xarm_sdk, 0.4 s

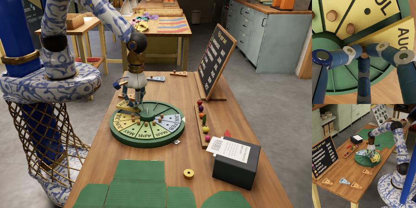R 501 -132 71, -9 3 -100, -57 82 8, 7, tips 0 -11 146, 11 6 146, -9 5 146. Base. Camera 824 -860 527, -26 83 -50, 95 30 0
arm.set_servo_cartesian([501.3, -131.5, 71.3, 175.7, -3.5, -145.1])
arm.set_gripper_position(40)
arm.move_thumb(0.0, -11.2, 145.5)
arm.move_index(10.6, 5.6, 145.9)
arm.move_middle(-9.4, 5.5, 145.9)
base.move(0.0, 0.0, 0.0)

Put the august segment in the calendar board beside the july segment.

arm.set_servo_cartesian([501.0, -131.8, 62.4, 176.0, -3.4, -145.1])
arm.set_gripper_position(0)
arm.move_thumb(0.0, 2.5, 137.7)
arm.move_index(-7.6, -4.6, 133.9)
arm.move_middle(8.3, -4.7, 134.0)
base.move(0.2, -0.1, 0.0)
